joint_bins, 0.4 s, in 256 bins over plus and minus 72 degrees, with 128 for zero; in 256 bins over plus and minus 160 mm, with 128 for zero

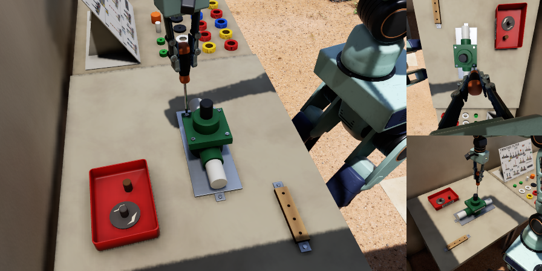R joints 20 19 12 94 -4 67 -100, 505 -87 266, 0 0 -100, 100 5 0, 28. Torso joints 346. Base. Camera 726 516 717, -27 -62 -74, -92 40 1

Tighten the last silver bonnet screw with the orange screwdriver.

137 129 140 128 124 129 58 0 128 128 128 128
